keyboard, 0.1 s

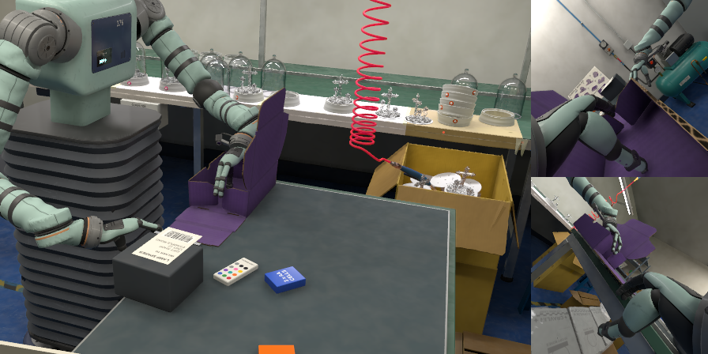R -228 615 1029, 54 82 20, 76 -58 30, 52, tips 13 7 105, 17 72 106, 4 72 105. L -78 557 1211, -11 93 -36, 24 37 90, 81, tips 13 7 104, 18 -87 105, 3 -90 105. Base. Camera 1416, 2 39 92, 100 -4 0

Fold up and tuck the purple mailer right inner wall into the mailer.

R> d2 r12 w2 q1 L> x1
